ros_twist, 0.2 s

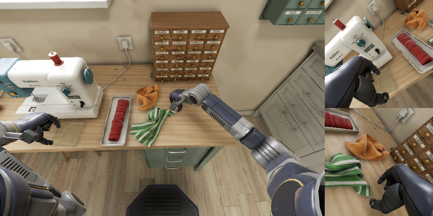R 550 -68 281, 2 0 -100, 85 53 2, 25, tips 15 19 124, 15 75 125, 7 43 74, -10 40 66, -21 39 60. L 328 398 419, 0 0 -100, -100 0 0, 32, tips 15 -14 125, 15 -79 126, 6 -43 74, -10 -41 66, -22 -39 59. Base. Head 0 55. Camera 105 1 904, 57 0 -82, 0 -100 0

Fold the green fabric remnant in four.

right_twist: {linear: {x: -0.017, y: 0.015, z: 0.002}, angular: {x: -0.01, y: 0.04, z: 0.51}}
right_gripper: {position: 0.025}
right_thumb: {thumb_x: -0.006, thumb_y: 0.001, thumb_z: 0.000}
right_index: {index_x: 0.000, index_y: 0.000, index_z: 0.000}
right_middle: {middle_x: 0.000, middle_y: 0.000, middle_z: 0.000}
right_ring: {ring_x: 0.000, ring_y: 0.000, ring_z: 0.000}
right_little: {little_x: 0.000, little_y: 0.000, little_z: 0.000}
left_twist: {linear: {x: 0.000, y: 0.000, z: 0.000}, angular: {x: 0.00, y: 0.00, z: 0.00}}
left_gripper: {position: 0.032}
left_thumb: {thumb_x: 0.000, thumb_y: 0.000, thumb_z: 0.000}
left_index: {index_x: 0.000, index_y: 0.000, index_z: 0.000}
left_middle: {middle_x: 0.000, middle_y: 0.000, middle_z: 0.000}
left_ring: {ring_x: 0.000, ring_y: 0.000, ring_z: 0.000}
left_little: {little_x: 0.000, little_y: 0.000, little_z: 0.000}
cmd_vel: {linear: {x: 0.000, y: 0.000}, angular: {z: 0.00}}
head: {pan: 0.00, tilt: 0.00}
